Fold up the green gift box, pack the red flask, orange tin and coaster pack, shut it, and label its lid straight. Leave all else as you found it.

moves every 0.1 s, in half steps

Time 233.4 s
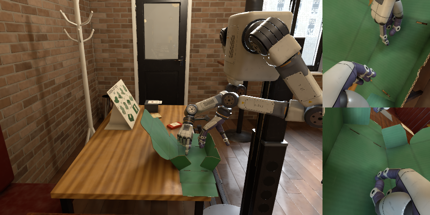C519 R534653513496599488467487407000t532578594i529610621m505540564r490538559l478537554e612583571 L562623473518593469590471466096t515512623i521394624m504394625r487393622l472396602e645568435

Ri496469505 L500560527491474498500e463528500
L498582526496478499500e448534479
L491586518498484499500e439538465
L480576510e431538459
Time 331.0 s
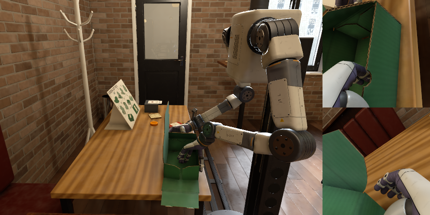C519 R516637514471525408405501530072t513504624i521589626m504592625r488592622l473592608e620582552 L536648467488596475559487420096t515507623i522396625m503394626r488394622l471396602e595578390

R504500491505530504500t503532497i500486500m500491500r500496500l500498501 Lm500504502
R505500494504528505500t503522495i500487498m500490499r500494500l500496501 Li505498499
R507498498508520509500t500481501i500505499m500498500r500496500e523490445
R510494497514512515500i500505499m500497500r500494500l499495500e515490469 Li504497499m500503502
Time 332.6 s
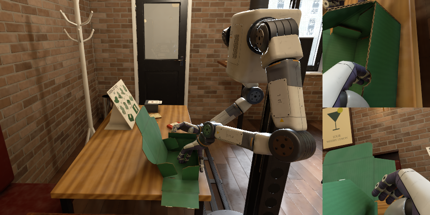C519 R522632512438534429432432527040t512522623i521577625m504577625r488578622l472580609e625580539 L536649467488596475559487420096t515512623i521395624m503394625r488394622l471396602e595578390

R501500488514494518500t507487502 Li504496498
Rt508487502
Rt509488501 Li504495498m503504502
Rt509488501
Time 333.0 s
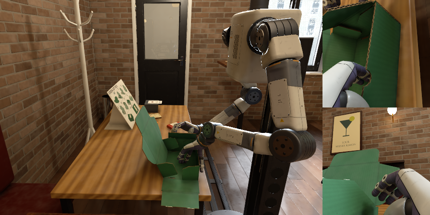C519 R522632512437533430438425520044t512518624i521577625m504577625r488577622l472580609e624581540 L536648467488596475559487420096t515512623i522395624m504394625r488394622l471396602e595578390

R497504488t510488501 Li504494497
Li503494497
Rt511488500
Lt499500499i503493496
Rt512488500 Lt499499499i503492496
Li503492496
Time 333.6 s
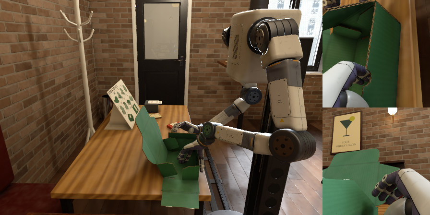C519 R522632512437533430438424520045t513517624i521577625m504577625r488577622l472580609e624581540 L536649467488596475559487420096t515511622i522394624m504393625r488394622l471396602e595578390

Rt512489501 Lt500498500i503492496
Rt513489501 Lt500497501i503492496
Li503491496
L504534485487500488500t500501501m503504503
Rt514488500 Li502491496
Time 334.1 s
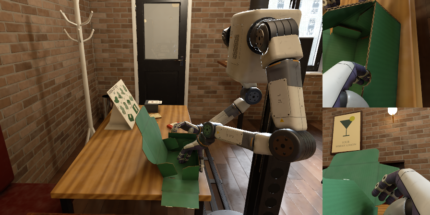C519 R522632512437533430438424520045t513517624i521577625m504577625r488577622l472580609e624581540 L536649467488596475559487420096t515510623i522391623m503394625r488394622l471396602e595578390

hold
Lt501499500i501495497m504504503
Lt501498500i500497498
Rt514489500 Lt501498500i500498498
Lt500498500i499499499m504503503
hold
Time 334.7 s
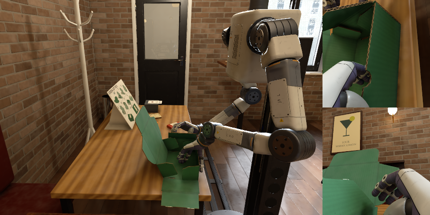C519 R522632512437533430438424520046t514516624i521577625m504577625r488577622l472580609e624581540 L536649467487596475558487420096t516510623i522390623m503395625r488394622l471396602e595578390

Lt499497501i499499499m504502503
Rt514490501
Li499499499m505501503
hold
Lm505501503
Li500498499m505500503
Rt515490500
Lt499500499m505500502
hold
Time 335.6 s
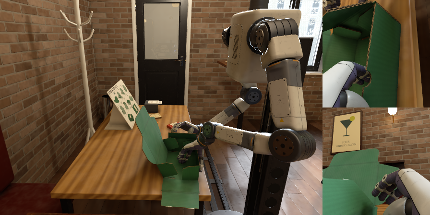C519 R522632512437534430438424520045t515517625i521577625m504577625r488577622l472580609e624581540 L536648467487596475558487420096t516508624i521392623m504395626r488394622l471396602e595578390

Lm505499502
Rt514490499
R500502487t514488499i500502500m500501500r500502500l500501500 L507534483
R496500495494498495500 L509534484t500500501m506498502
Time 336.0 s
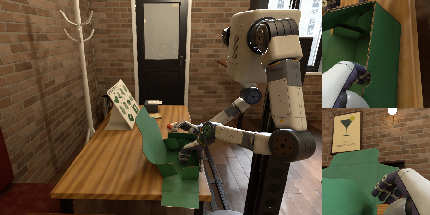C519 R522632512437534430438424520046t515516624i521577625m504577625r488578622l472580609e624581540 L536648467487596475559487420096t515508623i521392623m504395625r488394622l471396602e595578390

R495498506493498492500t513487499i500503500m500503500r500503500l500503500 L511536488
R493498512493498492500 L513536490
R493500517490500490500t508490499i500504500m500505500r500504500l501503500 L514538491
R486502515484502481500l500503500 L514536491
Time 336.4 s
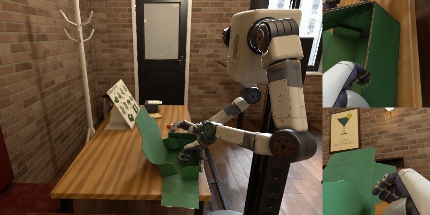C519 R521631515439533428434429523062t526503623i521580625m504581625r488581622l472583609e624581542 L536649467487596475559488420096t515508624i521392623m503394625r488394622l471396602e596578391

R482506511480502473500t501494500i500505500m500505500r500506500l501503501 L513536490t500501500m507498502
R480508510477502471500t499498501r500504500 Lt500502499m508499502
R480508510477504471500t497499501i500506500m500505500r500506500l500505499e501498523 Lt500501499
R480508510477504471500t497501501i500504500 Lt501499500i501498499m509499502
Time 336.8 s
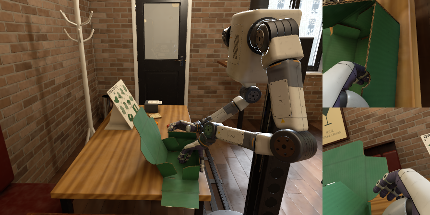C519 R518632517445534424422447533073t524498624i521586625m504586625r488587622l473587610e625580546 L536649467487596475559488421096t515509623i520392623m502393625r488394622l471396602e597578391

R478508509477504471500t496500500i500505500m500506500r500505500l499506498
R478508509479502472500t496501500m500504500l500503499 Lm510499501
R478508506482498474500t494499500i500505500m500505500r500505500l500505498 Lt500499500i502498499
R476508505485494479500t495499500
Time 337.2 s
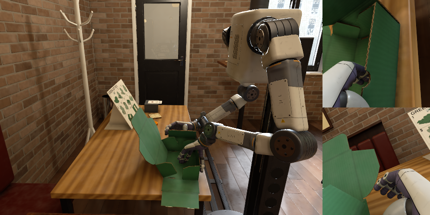C519 R515634518451532419413470540079t518497624i521591625m504592625r488592622l472593608e623580553 L536649467487596475560488421096t516508623i521392623m502393625r488394622l471396602e597578391

R478510503489490482500t496497500i500505500m500505500r500505500l500505498 Lm511500502
R479510502489488482500l500502499e471504539 Lt499500500
R477510501487486483500t499495500i500505500m500506500r500505500l500504498e470504530
R477508501489486484500m500504500e465504527
